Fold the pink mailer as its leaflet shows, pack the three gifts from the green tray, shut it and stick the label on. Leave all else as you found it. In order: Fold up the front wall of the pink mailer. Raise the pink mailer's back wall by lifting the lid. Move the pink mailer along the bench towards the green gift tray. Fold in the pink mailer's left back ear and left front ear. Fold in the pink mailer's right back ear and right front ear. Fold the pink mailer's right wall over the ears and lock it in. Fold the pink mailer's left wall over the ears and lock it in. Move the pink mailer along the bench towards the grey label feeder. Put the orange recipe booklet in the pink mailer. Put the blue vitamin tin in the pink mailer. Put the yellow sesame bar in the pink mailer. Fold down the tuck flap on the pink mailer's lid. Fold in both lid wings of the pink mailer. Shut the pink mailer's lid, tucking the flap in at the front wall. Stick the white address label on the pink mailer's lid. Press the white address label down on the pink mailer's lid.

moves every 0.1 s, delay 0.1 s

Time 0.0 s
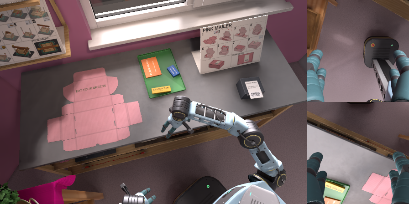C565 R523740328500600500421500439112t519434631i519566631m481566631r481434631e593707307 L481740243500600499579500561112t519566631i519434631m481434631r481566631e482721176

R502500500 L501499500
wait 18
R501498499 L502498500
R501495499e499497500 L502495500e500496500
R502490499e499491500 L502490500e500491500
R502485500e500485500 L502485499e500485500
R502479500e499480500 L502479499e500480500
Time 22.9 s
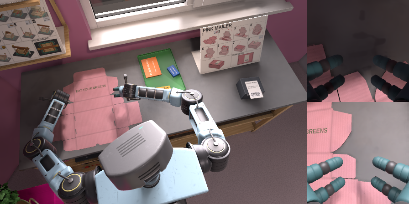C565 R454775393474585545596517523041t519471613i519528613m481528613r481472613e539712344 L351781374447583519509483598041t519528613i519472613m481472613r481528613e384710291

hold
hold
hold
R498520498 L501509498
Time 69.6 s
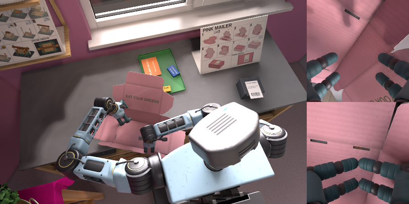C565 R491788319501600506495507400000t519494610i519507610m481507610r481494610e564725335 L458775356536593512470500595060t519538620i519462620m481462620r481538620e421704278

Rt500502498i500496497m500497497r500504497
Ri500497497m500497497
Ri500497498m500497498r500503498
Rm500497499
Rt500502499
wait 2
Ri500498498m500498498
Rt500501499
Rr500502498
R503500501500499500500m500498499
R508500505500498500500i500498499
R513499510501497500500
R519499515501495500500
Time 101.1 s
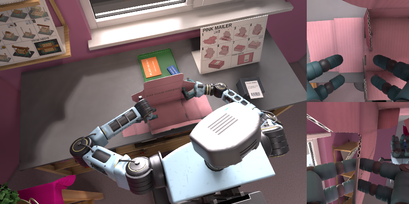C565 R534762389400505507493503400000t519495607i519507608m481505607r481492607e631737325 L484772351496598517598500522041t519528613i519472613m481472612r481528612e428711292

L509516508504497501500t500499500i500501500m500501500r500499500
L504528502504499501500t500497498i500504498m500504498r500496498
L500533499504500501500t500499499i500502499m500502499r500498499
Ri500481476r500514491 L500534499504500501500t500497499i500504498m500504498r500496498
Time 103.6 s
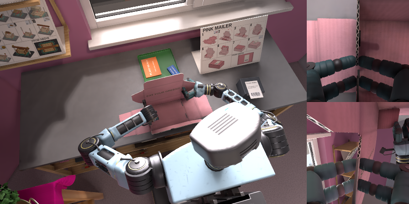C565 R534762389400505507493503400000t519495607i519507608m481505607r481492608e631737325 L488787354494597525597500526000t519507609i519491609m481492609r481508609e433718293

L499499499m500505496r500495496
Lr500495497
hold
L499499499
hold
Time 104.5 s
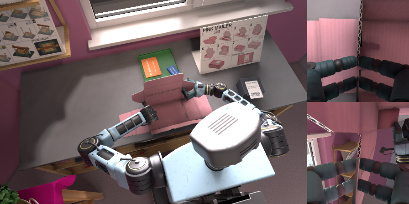C565 R534762389400505507493503400000t519495607i519507608m481505607r481492608e631737325 L487787354494597525597500526000t519507608i519492609m481493608r481507608e433718293

L498510506
L497515509
L497520509
L496523508499500500500t500498501i500505499
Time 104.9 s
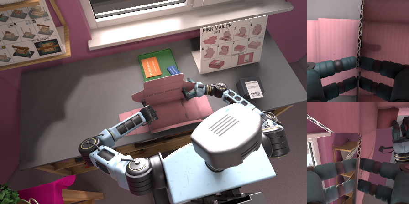C565 R535762389400504507493503400000t519495607i519507608m481505607r481492608e631737325 L487789356494596526597500526000t519506606i519493606m481493608r481507608e433718293

L497524505498500500500
L498521501497500499500
L499519498496500499500
L500514496
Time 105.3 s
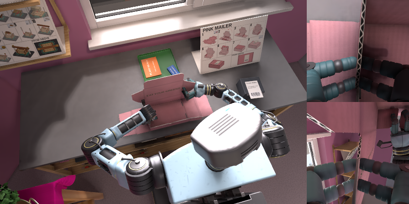C565 R535762389400504507493503400000t519495607i519507608m481505607r481492608e630737325 L486795358494597524597500526000t519507608i519493606m481493608r481507608e435720295

Lt500497499i500503500
Lt500497498i500505498
hold
hold
R499500502496496498500i500482476m500489493r500512493 L499507497499501500500t500495497i500508496m500508494r500492494
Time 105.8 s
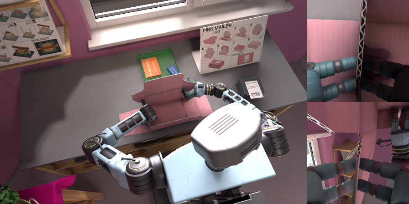C565 R535762389400504507493503400000t519495607i519507608m481505607r481492608e631737325 L486796358494597522597500526000t519507607i519493606m481493607r481507607e436721295

R499501504491491497500t500509491i500483477m500490494r500511494 L499507498t500492495i500512492m500512490r500488490
R498501507487487496500r500511495 Lm500513490
R498501508485485495500t500508492i500484479m500491495r500510496 L499506498500501500500r500488490
R498501508484485495500 L499506498
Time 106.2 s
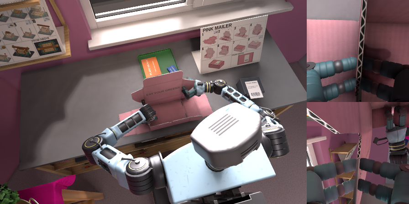C565 R534763390400506497503493400000t519494607i519507608m481505608r481492608e628735330 L486796358495597522597500525000t519506606i519493605m481493607r481506607e436721295

R499502507484485496500
R499502507484485497500
R499502506484485498500
R499502507484484498500
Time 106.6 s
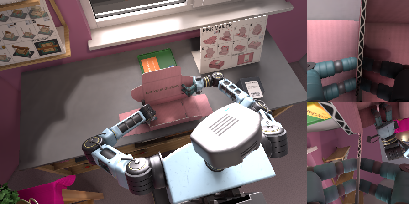C565 R534763392402505479519474405000t519494607i519507608m481505608r481492608e620732339 L486796358495597523597499525000t519506606i519493605m481494607r481507607e436721295

R499502506486486498500
R500501502495493498500
R501499498505502498500
R502498495512509498500r500508497
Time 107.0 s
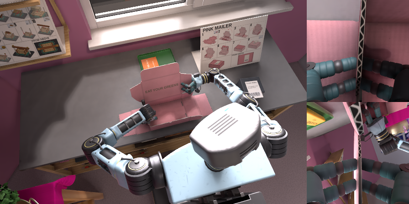C565 R533764394405502468529463412000t519494607i519507608m481505608r481493608e605727347 L486796358495597523597499525000t519506606i519493605m481494607r481507607e436721295

R503498493516512499500
R503498493517513499500
R503498493517513499500t500506494i500487485m500493496r500506498
R503499495512509499500t500502498i500495495m500498498r500502499
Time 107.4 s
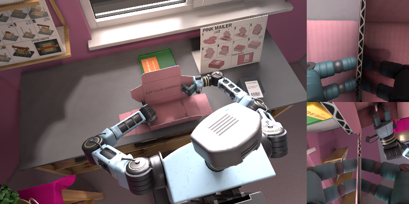C565 R534763392402506481517478404000t519494607i519507608m481505608r481492608e618731340 L486796358495597523597499525000t519506606i519493605m481494607r481507607e436721295

R503499497508505499500t500499500i500501500m500501500r500499500
Rt500497500i500503500m500503500r500497500
Rt500495500i500505500m500505500r500495500
R502500500t500485500i500515499m500517500r500484500
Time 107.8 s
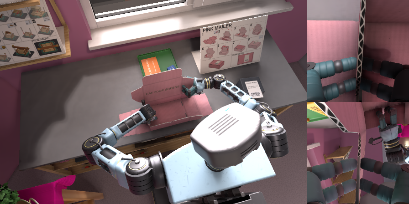C565 R535763391401508488511486402002t519492608i519510609m481508609r481490608e624732336 L486796358495597523597499525000t519506606i519493605m481494607r481506607e436721295

R502499500501500500500t500486501i500515499m500517500r500486500
R503499500i500510500m500512500r500491500
R507499501501501500500t500496501m500504500r500497500
R523500505501504500500
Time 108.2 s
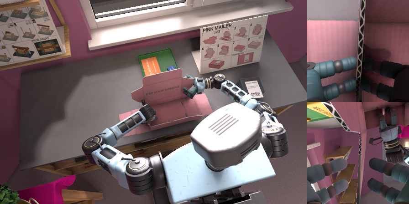C565 R536763392401509488511487401029t519478608i519523609m481523609r481477608e625732335 L486796358495597523597499525000t519506606i519493605m481494607r481506607e436721295

R542500511501508499500
R556500515501510499500
R560500514502510497500t500496503i500504503m500504503r500496503
R547503502504505487500t500486511i500514511m500515511r500486511
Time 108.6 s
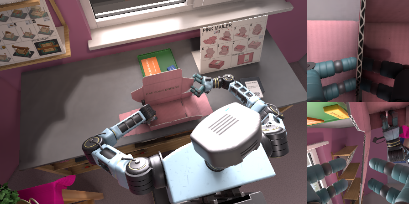C565 R549763395401510496502488401030t519477609i519523609m481523609r481477608e632731333 L486796358495597523597499525000t519506606i519493605m481494607r481506607e436721295

R532507489505499476500t500486510i500514511r500485511
R519510478506494468500
R514512473506492464500t500496502
R513513471507491463500
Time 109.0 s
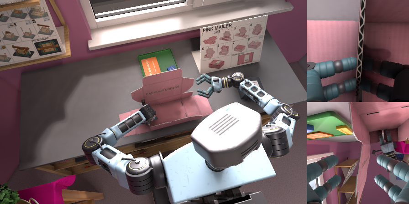C565 R560766392406535497501493400058t519463619i519537620m481537619r481463619e643723330 L486796358495597523597499525000t519506606i519493605m481494607r481506607e436721295

R512512471507491462500
R512512471507490462500
R512512471507491462500
R512513472507491461500
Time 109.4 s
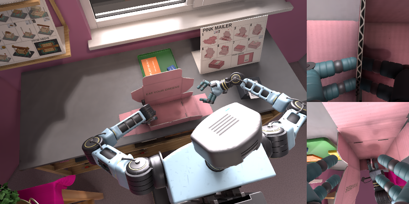C565 R565771382429571493509499400060t519462620i519538620m481538620r481462620e651712331 L486796358495597523597499525000t519506606i519493605m481494607r481506607e436721295

R511513474506492463500
R507508482505494473500
hold
R501501497
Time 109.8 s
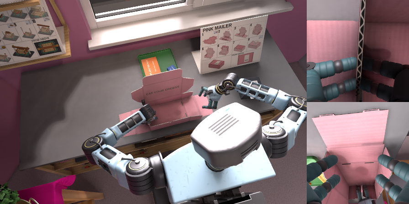C565 R569775375460591493517500401060t519462620i519538620m481538620r481462620e651708334 L486796358495597523597499525000t519506606i519493605m481494607r481506607e436721295

hold
hold
R499500499
R496504508
R492512525
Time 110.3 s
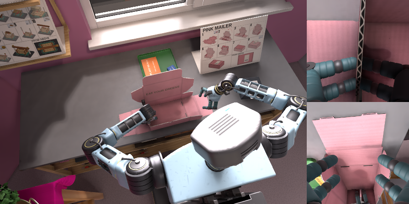C565 R569775374463593493518500402060t519462620i519538620m481538620r481462620e650708334 L486796358495597523597499525000t519506606i519493605m481494607r481506607e436721295

R487517541
R483520550500502499500
R477520542500500500500
R469520524500494502500
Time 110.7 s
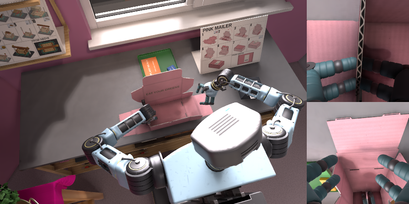C565 R566780385463592493518499402060t519462620i519538620m481538620r481462620e642713340 L486796358495597523597499525000t519506606i519493605m481494607r481506607e436721295

R472517501500487503500
R485511483501483503500
R497506472501481502500
R501503468500481502500
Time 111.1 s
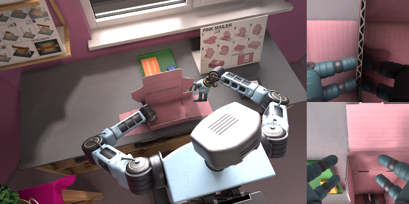C565 R558786389461591488528499404060t519462620i519538620m481538620r481462620e632717344 L486796358495597523597499525000t519506606i519493605m481494607r481506607e436721295

R496503467499482502500
R488503468498483503500
R479504469499488501500r500501500
R469504472501494499500
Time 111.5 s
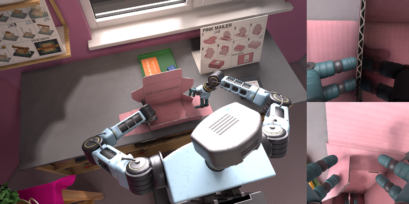C565 R557787379462590480547500412060t519462620i519538620m481538620r481461620e635718342 L486796358495597523597499525000t519506606i519493605m481494607r481506607e436721295

R478501479501502497500
R501493488501508498500r500501501
R525487495500513499500r500501501
R541483500500515500500
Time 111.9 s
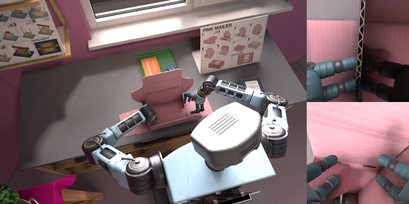C565 R551787371464591480549500413060t519462620i519538620m481538620r481462620e633719342 L486796358495597523597499525000t519506606i519493605m481494607r481506607e436721295

R545483501500514499500
R543484502501510497500
R534490492501504496500r500499500
R523500477501499497500
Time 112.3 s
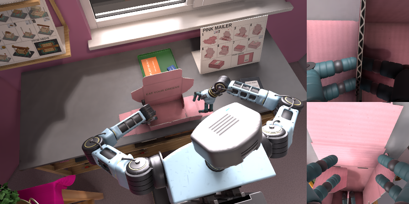C565 R564782372462592487535500406060t519462620i519538620m481538620r481463620e645713336 L486796358495597523597499525000t519506606i519493605m481494607r481506607e436721295

R506510468500500499500
R487517470498506502500
R477516487498513503500
R478511508499518503500
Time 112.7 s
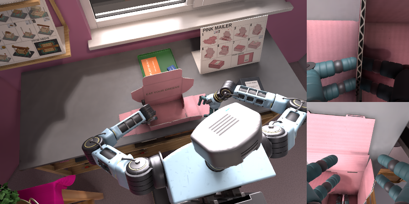C565 R569783364464592488533501405060t519462620i519538620m481538620r481462620e651711332 L486796358495597523597499525000t519506606i519493605m481494607r481506607e436721295

R480507525500521502500
R478506533500522501500
R469505531500517498500
R459505523501509494500
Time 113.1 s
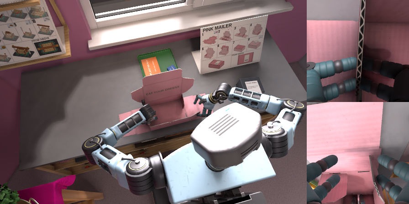C565 R562787369459591495512500401060t519462620i519538620m481539620r481462620e646715334 L486796358495597523597500525000t519506606i519493605m481494607r481506607e436721295

R463496512501502493500
R478483501501499494500
R496471494e502489507
R507465491
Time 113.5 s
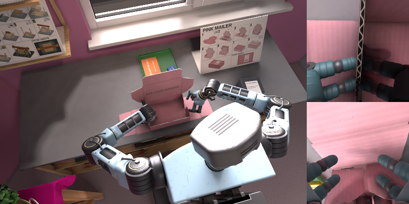C565 R551786375465594498505499400060t519462620i519538620m481538620r481462620e636720340 L486796358495597523597499525000t519506606i519493605m481494607r481506607e436721295

R513469492501497499500t500497506i500503506m500503507r500497505
R517479496501491497500m500504508
R521489499500486495500t500497508i500505508m500506511r500496508
R523495502500483494500t500497505m500503506
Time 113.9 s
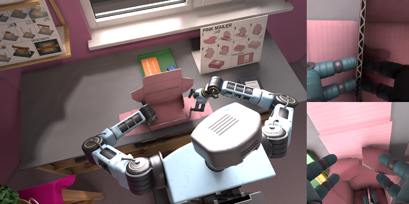C565 R554776373467594498508501400064t519460624i519540624m481540624r481460624e640715340 L486796358495597523597499525000t519506606i519493605m481494607r481506607e436721295

R520498503500485495500t500498503m500501502
R513499502500490497500
hold
hold
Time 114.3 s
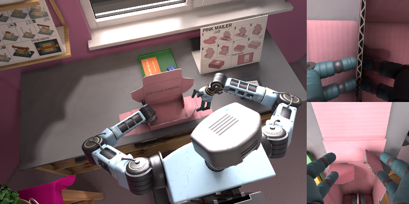C565 R561775373472596493524500403071t519457629i519544629m481543630r481457629e642712340 L486796358495597523597499525000t519506606i519493605m481494607r481506607e436721295

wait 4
R499500500
hold
hold
hold
R501517505
R504531510
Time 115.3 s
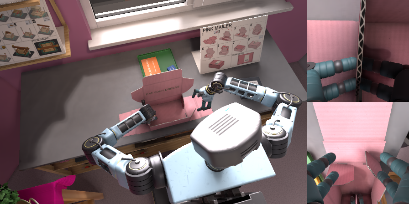C565 R562775374473596493526500403071t519457629i519544629m481543629r481457629e642712340 L486796358495597523597499525000t519506606i519493605m481494607r481506607e436721295

R504530510
R500518505t500498502i500502502m500502502r500498502
R483506497501500499500
R465501491501500498500i500501502
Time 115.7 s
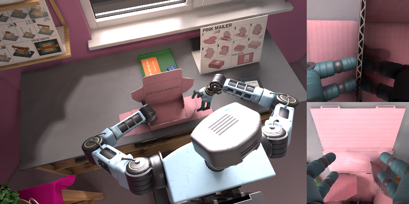C565 R563784376473596492526499403071t519456629i519544629m481543630r481457629e640715340 L486796358495597523597499525000t519506606i519493605m481494607r481506607e436721295

R452499487501500497500
R448499485501500497500t500495500i500505500m500505500r500495500
R454498487t500492500i500508500m500510500r500492500
R462498489m500511500
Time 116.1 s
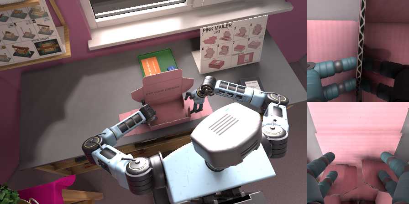C565 R550784373476597493526499403076t519454631i519546631m481545631r481454631e631719344 L486796358495597523597499525000t519506606i519493605m481494607r481506607e436721295

R469498491m500510499r500493500
R473500493500500501500m500508499r500494500
R476501494500500502500
R478501495500500503500m500504499r500496499
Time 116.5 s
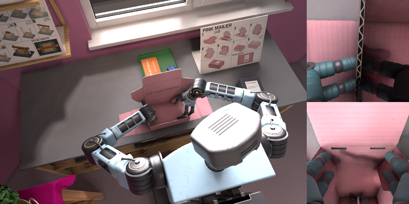C565 R539784370476597493526500403089t519447631i519553631m481555631r481448631e623721347 L486796358495597523597499525000t519506606i519493605m481494607r481506607e435721295

R485501496500500503500m500502499
Rm500500499
hold
R501501500500500500500t500506500i500494500m500494500r500505500
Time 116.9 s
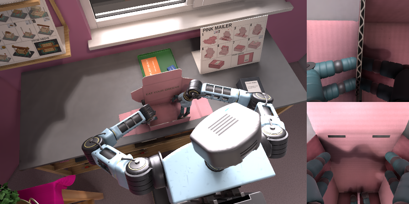C565 R533784369474596493526500403090t519447631i519553631m481557630r481446631e619723347 L486796358495597523597499525000t519506606i519493605m481494607r481506607e436721295

R515505503500500498500t500512494i500488494m500486497r500512496
R532507507500500497500t500512493i500488493m500486496r500512495
R546498509500500498500t500517484i500484485m500485488r500514487
R552484510500500501500t500512490i500487492m500485491r500514491
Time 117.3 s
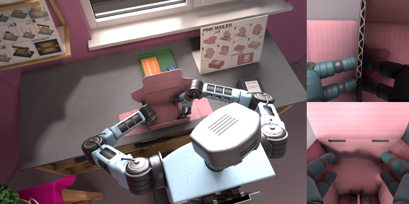C565 R537785370475597493526500403070t519458627i519543628m481545629r481456629e622722346 L486796358495597523597499525000t519506606i519493605m481494607r481506607e436721295

R554471510499500504500t500509499i500484498m500483497r500517497
R553468510499498506500t500510497i500481493m500479491r500521492
R544477509503489507500t500514493i500476487m500475487r500525487
R532491507508478508500t500504490i500500490m500500490r500500490
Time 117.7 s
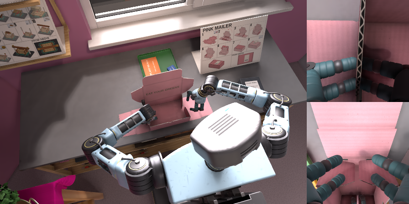C565 R554778373472596493526501403039t519471620i519526620m481527621r481474621e637716342 L486796358495597523597499525000t519506606i519493605m481494607r481506607e436721295

R523502506512469508500t500501493i500502493m500503492r500496492
R519507506514465509500t500503497i500503498m500503497r500497497
R518508506515464509500t500502499i500501499m500501498r500499498
R518508506515464509500
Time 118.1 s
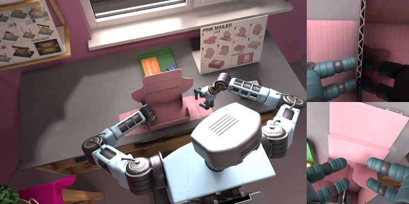C565 R564777376465593494552514416026t519478610i519520610m481521610r481479610e645711337 L486796358495597523597499525000t519506606i519493605m481494607r481506607e435721295

R517508506516464509500
R517509506516465509500
R517509506515465510500
R518508507515465509500
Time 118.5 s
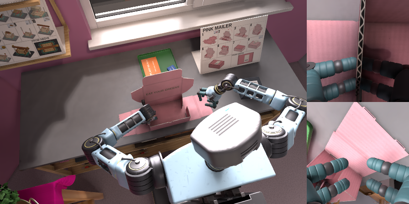C565 R569779377457590494578533447024t519480609i519520610m481521609r481479609e649710334 L486796358495597523597499525000t519506606i519493605m481494607r481506607e436721295

R517508507515464509500
R517508507516464509500
R517509506516464510500
R516508506515466509500
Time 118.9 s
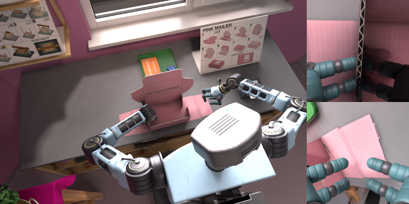C565 R575782380451587490587548487025t519480609i519520610m481521609r481479609e651710332 L486796358495597523597499525000t519506606i519493605m481494607r481506607e436721295

R511506504511475507500
R506503502
hold
hold
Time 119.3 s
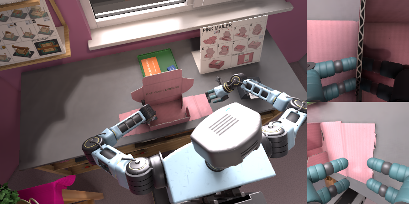C565 R579784381447584486581555520025t519480609i519520610m481521609r481479609e651711332 L486796358495597523597499525000t519506606i519493605m481494607r481506607e435721295

hold
hold
R497514499
R496526498
R496531497e490511504
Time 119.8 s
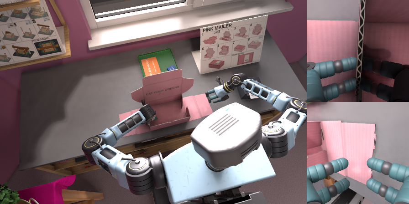C565 R579786381447584486581555522025t519480609i519520610m481521609r481479609e650713332 L486796358495597523597499525000t519506606i519493605m481494607r481506607e436721295

R497525498
R498515499
R498507499
R496502499
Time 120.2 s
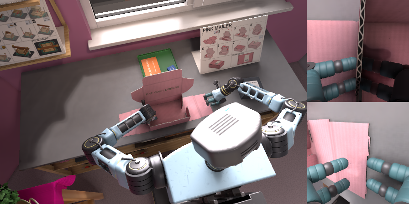C565 R578794381447584486581555522025t519480609i519520610m481521609r481479609e648715333 L486796358495597523597499525000t519506606i519493605m481494607r481506607e436721295

R492501498i500501500
R489500497
R489499496
R491495497
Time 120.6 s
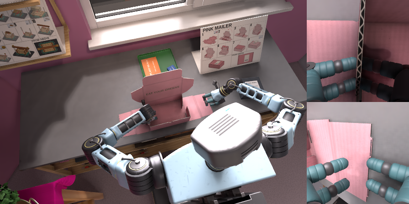C565 R577794380447584486581554522024t519480609i519520609m481520608r481479609e647715333 L486796358495597523597499525000t519506606i519493605m481494607r481506607e436721295

R492491497i500500501m500500501 Lt500492494i500512493r500488491
R492487497
R491483497m500497500
R489481497i500495499m500495499
